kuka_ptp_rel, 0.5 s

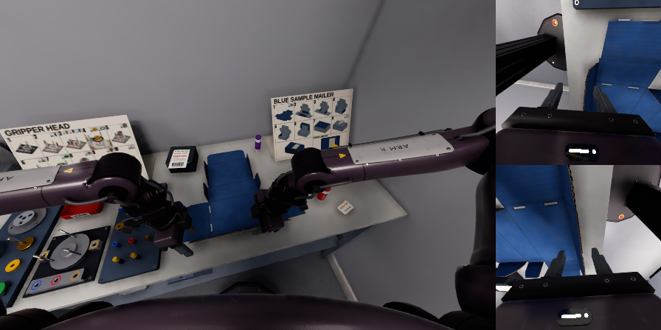R joints 103 38 -116 128 -47 -1 75, 342 -20 102, -1 38 -93, -98 -19 -7, 51. L joints 107 67 -118 138 -66 8 79, 285 173 107, -15 -26 -96, 97 14 -19, 60. Torso joints 768. Base. Head 0 49. Camera 133 2 626, 66 0 -75, 0 -100 0

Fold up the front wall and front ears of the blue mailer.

R: PTP_REL {A1 0.10, A2 0.03, A3 0.07, A4 0.13, A5 -0.08, A6 0.03, A7 0.13}
L: PTP_REL {A1 -1.36, A2 -2.54, A3 0.56, A4 3.20, A5 -1.18, A6 -0.33, A7 5.37}
